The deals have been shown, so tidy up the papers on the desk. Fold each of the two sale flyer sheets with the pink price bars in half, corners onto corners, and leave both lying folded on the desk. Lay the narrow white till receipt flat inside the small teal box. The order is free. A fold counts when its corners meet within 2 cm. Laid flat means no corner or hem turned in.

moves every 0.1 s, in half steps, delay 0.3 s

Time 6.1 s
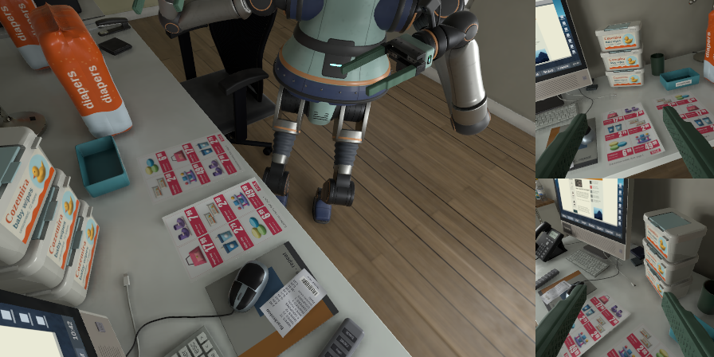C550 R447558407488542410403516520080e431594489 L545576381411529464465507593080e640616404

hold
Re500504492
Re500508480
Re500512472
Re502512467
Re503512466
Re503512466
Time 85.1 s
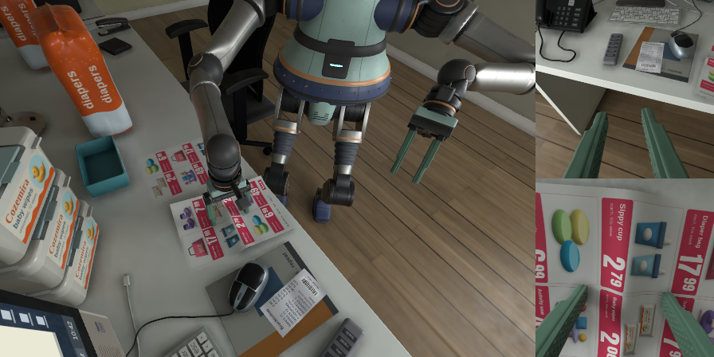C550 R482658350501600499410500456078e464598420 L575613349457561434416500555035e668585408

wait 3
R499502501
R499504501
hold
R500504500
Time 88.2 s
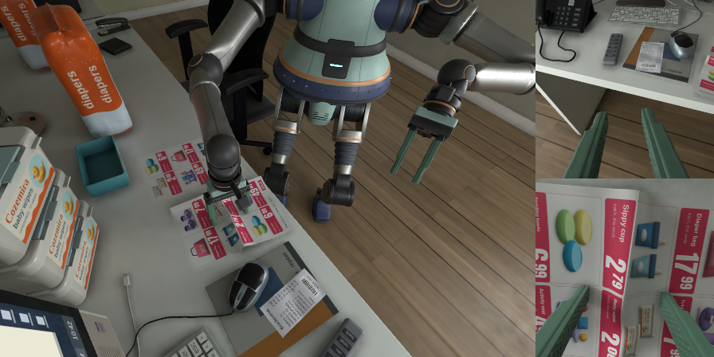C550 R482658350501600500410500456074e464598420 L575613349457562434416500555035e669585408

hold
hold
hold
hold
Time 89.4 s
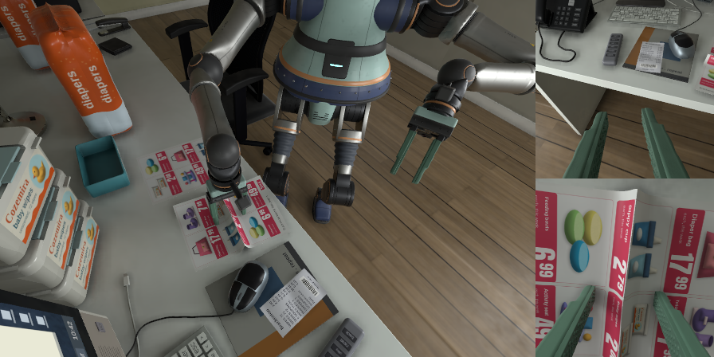C550 R482658350501600499410500456058e464598420 L575613349457562434416500555035e669585408

R499502501500500500495
hold
hold
hold
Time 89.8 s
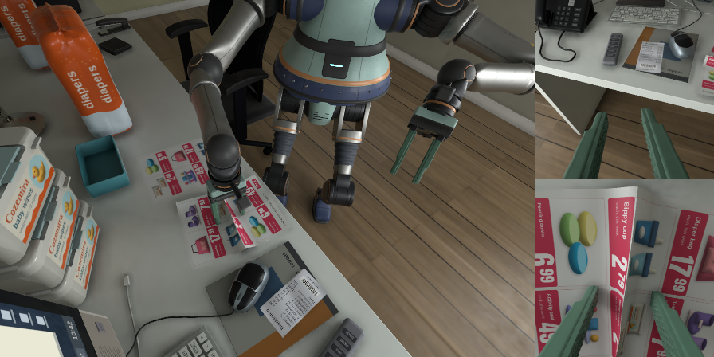C550 R482658350501600499410500456055e464598420 L575613349457562434416500555035e669585408

R500502500500500500494
hold
hold
hold
R500502500500500500490
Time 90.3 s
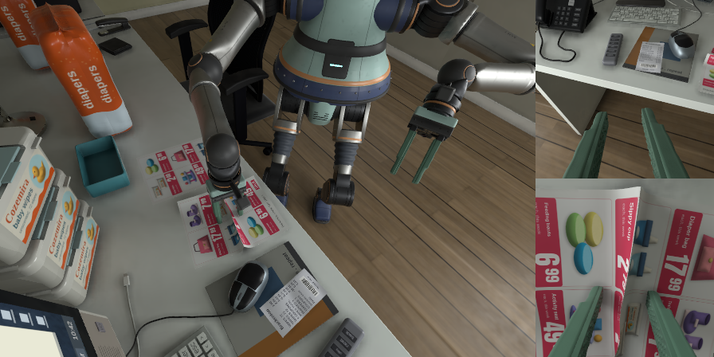C550 R482658350501600499410500456046e463598420 L575613348457562434416500555035e668585408

hold
hold
hold
R500502500500500500490
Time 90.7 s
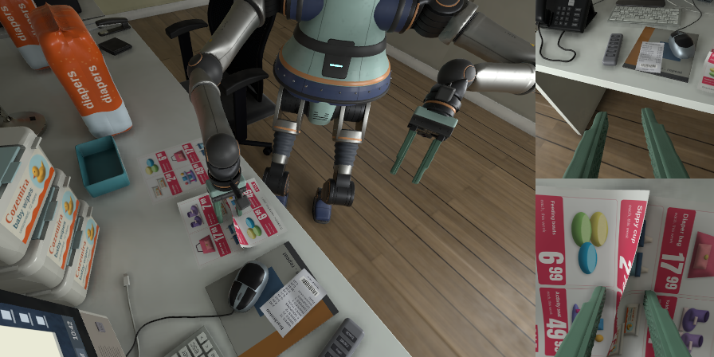C550 R482658350501600499410500456036e463598420 L575613349457562434416500555035e668585408

hold
hold
hold
R500502500500500500490
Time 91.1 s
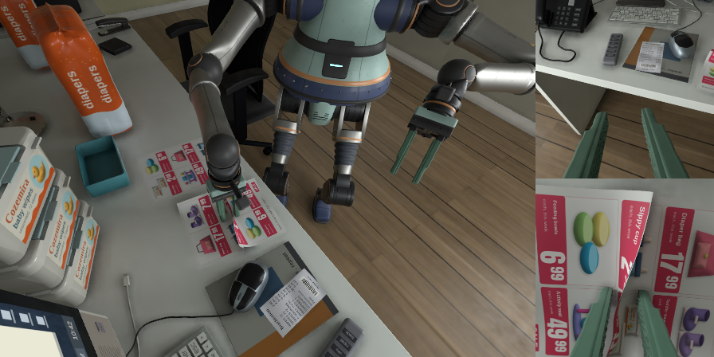C550 R482658350501600499410500456025e463598420 L575613349457562434416500555035e669585408

hold
R499500499500500500492
R499498499
R501494499500500500495
R503492500
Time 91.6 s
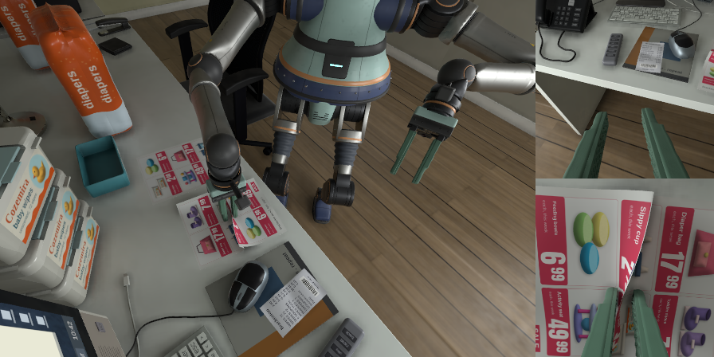C550 R482658350501600499410501456015e463598420 L575613349457562434416500555035e669585408

R501492499
R499494499
R500494500
R500494500
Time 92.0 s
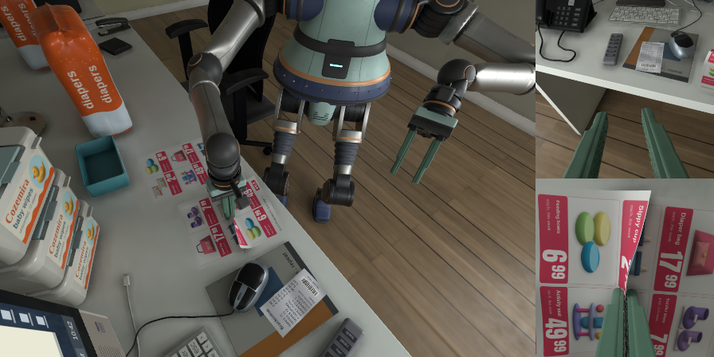C550 R482657350501600500410500456002e463598420 L575613348457562434416500555035e668585408

R500494500
hold
hold
R501472496499500507500
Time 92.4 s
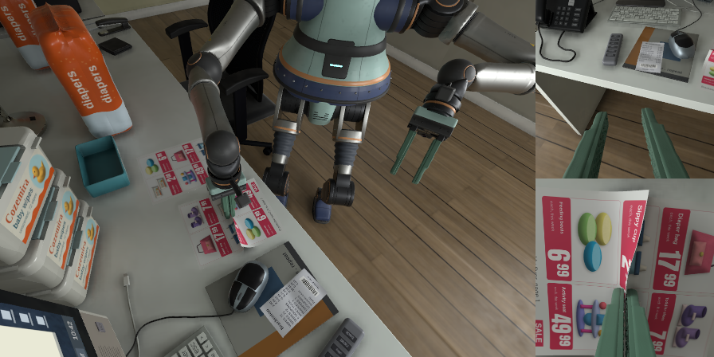C550 R482656350501600499410500456002e463597420 L575613348457562434416500555035e668585408

R500442492496498513500
R500422489493498518500
R494418489491500523500
R486432486489500525500
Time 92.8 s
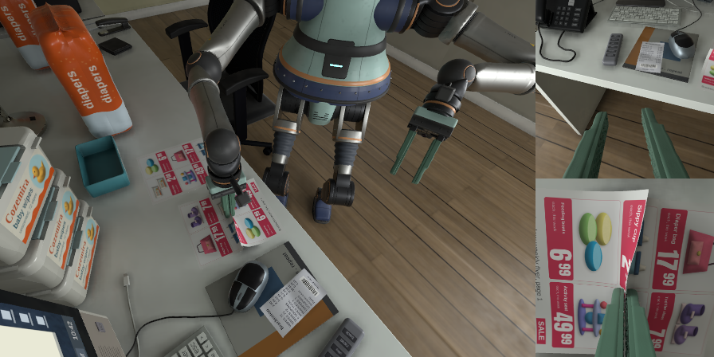C550 R482653350499600499410499456002e463596419 L575613348457562434416500555035e669585408

R476448484486500528500
R470460484486500531500
R470462484484500532500
R470462484484500532500
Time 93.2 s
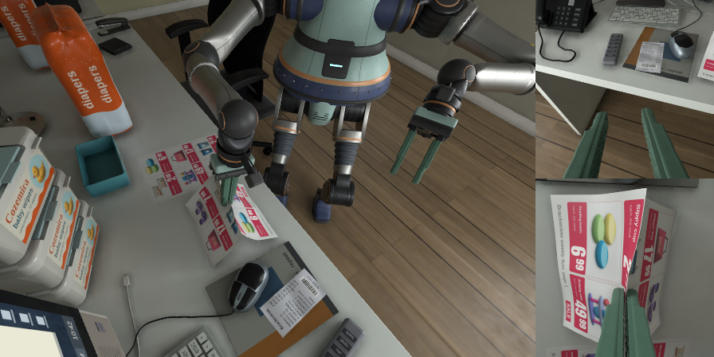C550 R481637347483598492412481456002e462589417 L575613348457562434416500555035e668585408

R469462486486500531500
R473466487487500527500e496470496
R479472490490500521500e493466499
R487482493493500513500
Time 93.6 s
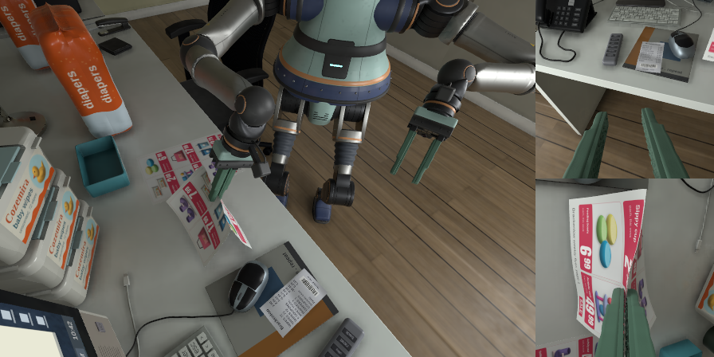C550 R475628344461590481420456459002e462585416 L575613348457562434416500555035e668585408

hold
hold
R500500500
hold
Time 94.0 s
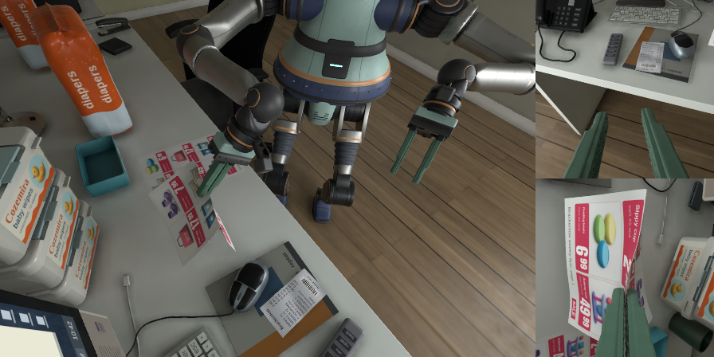C550 R470622341447581474428441463002e461580416 L575613348457562434416500555035e669585408

hold
hold
hold
hold
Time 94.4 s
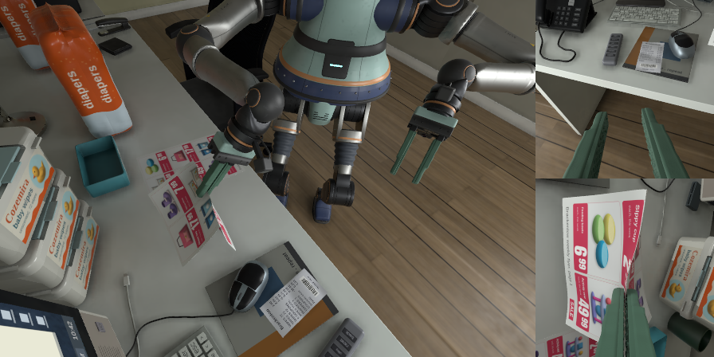C550 R470622341447581474428441464002e461580416 L575613348457562434416500555035e669585408

hold
R496506499496500510500e500498500
R490512496490500521500e500492500
R487516493486500528500e506486494
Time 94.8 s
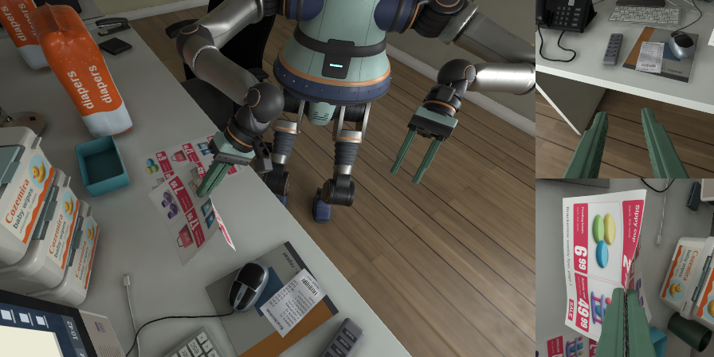C550 R470622341447581474428441464002e461580416 L575613348457562434416500555035e669585408

R486516491483500531500e510482490
R487516493484500530500e514486489
R489512494487500524500e516492490
R494506497493500513500e510498496
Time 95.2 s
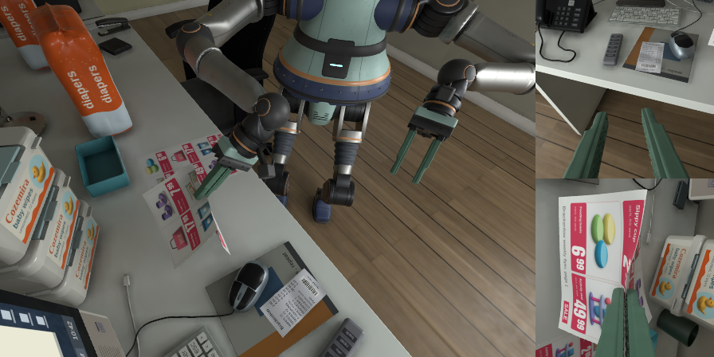C550 R468624341439574470434432467002e461578415 L575613348457562434416500555035e668585408

hold
hold
hold
hold
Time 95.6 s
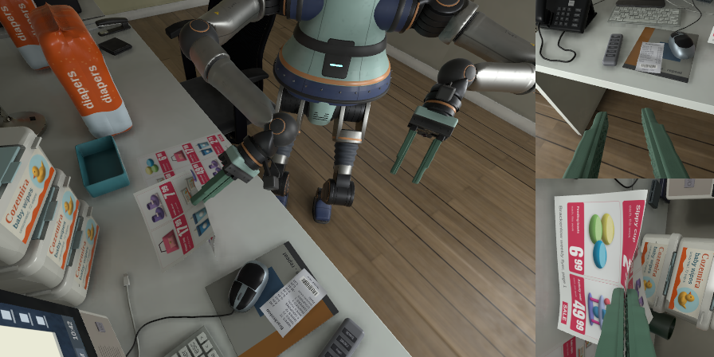C550 R466627339426556463449417475002e464576414 L575613348457561434416500555035e669584408

R503510503
R507520504500500503500e510504496
R516524507e513496493
R524522510e514496492
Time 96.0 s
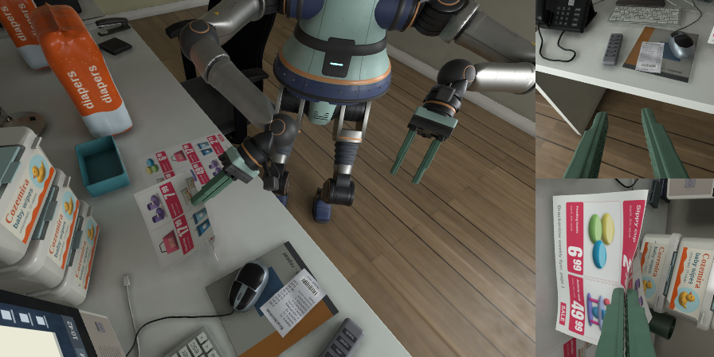C550 R466628339426556463449417475002e464576414 L575613348457562434416500555035e669584408

R532518516e518496490
R538512519e518490490
R542516520501502499500e520498492
R541520521503502497500e520508492
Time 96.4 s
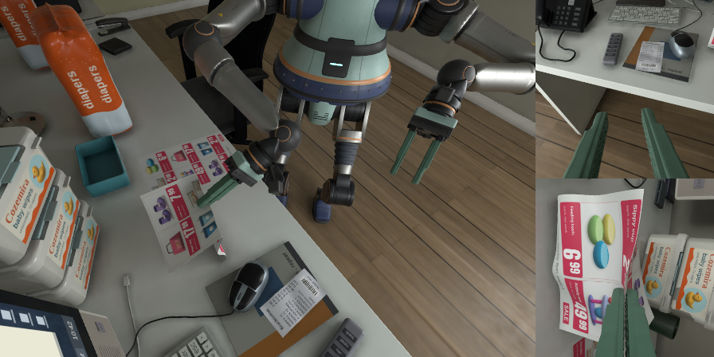C550 R469632341426555463451417475002e466577412 L575613348457562434416500554035e669584408

R541522519501500496500e518502493
R538530519501500496500e524502490
R535532516501500496500e523506492
R532534516503500494500
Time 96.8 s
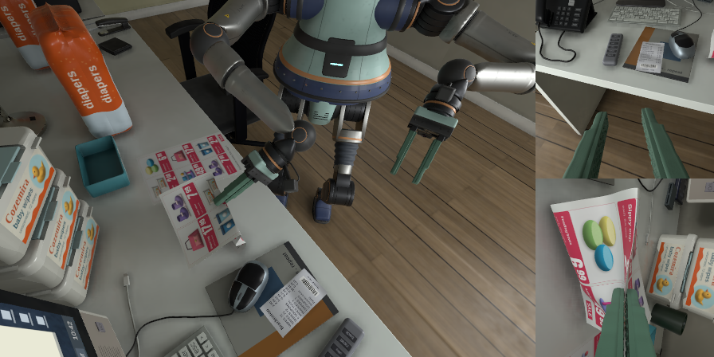C550 R478635345426557464449418475002e471576410 L575613348457561434416500555035e669584408

R528536514503500494500
R525536511503500494500
R521536510503500494500
R518536510
